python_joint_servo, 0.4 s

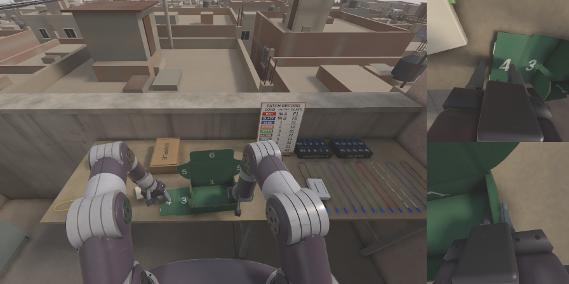R joints -11 48 34 95 8 -29 -1, 504 -116 24, 54 4 -84, 7 -100 0, 14. L joints 16 49 31 79 30 29 -39, 459 248 26, 1 -25 -97, 8 -96 25, 50. Torso joints 780. Base. Camera 21 1 840, 72 -1 -69, -1 -100 0
right.servo_j([-0.192, 0.832, 0.586, 1.665, 0.133, -0.514, -0.017])
right.gripper.move(0.014)
left.servo_j([0.279, 0.855, 0.535, 1.373, 0.525, 0.501, -0.673])
left.gripper.move(0.050)
torso.move(0.780)
base.move(0.000, 0.000, 0.000)

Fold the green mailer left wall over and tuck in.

right.servo_j([-0.190, 0.865, 0.603, 1.643, 0.125, -0.572, -0.011])
right.gripper.move(0.009)
left.servo_j([0.194, 0.861, 0.524, 1.403, 0.440, 0.423, -0.517])
torso.move(0.779)
base.move(0.000, 0.000, -0.001)
